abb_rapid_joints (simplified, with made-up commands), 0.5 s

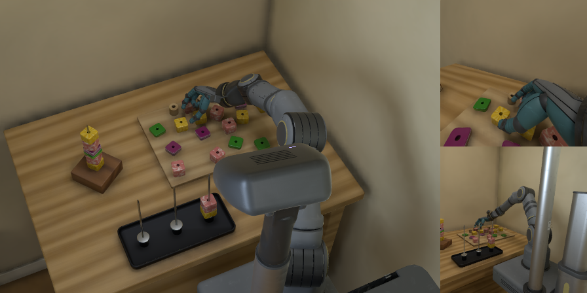R joints 27 41 17 85 57 38 -46, 617 19 67, -1 64 -77, 100 2 0, 27, tips 12 12 105, 12 67 106, 6 37 62. Torso joints 456. Base. Camera -440 434 1368, 56 -27 -79, -41 -91 2
MoveAbsJ [26.7,41.5,17.4,85.2,57.5,37.8,-45.9], v10, fine, tool0;
g_MoveTo 27.0;
Set_thumb [12.3,12.1,104.6];
Set_index [12.2,66.5,105.6];
Set_middle [5.6,36.9,61.9];
Set_torso [455.7];
Set_base [0.0,0.0,0.0];

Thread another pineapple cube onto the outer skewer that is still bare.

MoveAbsJ [26.4,45.8,20.2,86.5,60.9,32.1,-51.5], v80, fine, tool0;
g_MoveTo 26.8;
Set_thumb [12.5,11.5,104.6];
Set_index [12.3,66.9,105.6];
Set_middle [5.6,36.6,61.6];
Set_base [-0.1,0.0,0.0];
